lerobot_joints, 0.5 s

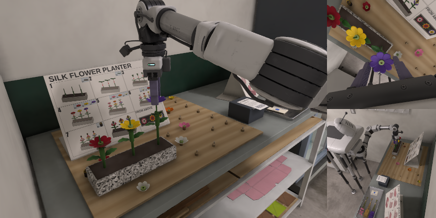R joints -99 108 74 98 69 103 126, 568 352 227, 0 0 -100, 77 -64 0, 57. Torso joints 616. Base. Camera 73 671 443, 75 -52 -40, -58 -81 -4
{"j1.pos": -99.3, "j2.pos": 108.3, "j3.pos": 73.8, "j4.pos": 97.6, "j5.pos": 69.0, "j6.pos": 102.8, "j7.pos": 126.2, "grip.pos": 52, "t1.pos": 615.9, "forward.pos": 0.0, "left.pos": 0.0, "turn_left.pos": 0.0}

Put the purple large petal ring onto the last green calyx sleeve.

{"j1.pos": -99.4, "j2.pos": 107.6, "j3.pos": 74.4, "j4.pos": 98.4, "j5.pos": 69.7, "j6.pos": 102.1, "j7.pos": 125.8, "grip.pos": 51, "t1.pos": 615.9, "forward.pos": 0.0, "left.pos": 0.1, "turn_left.pos": 0.0}
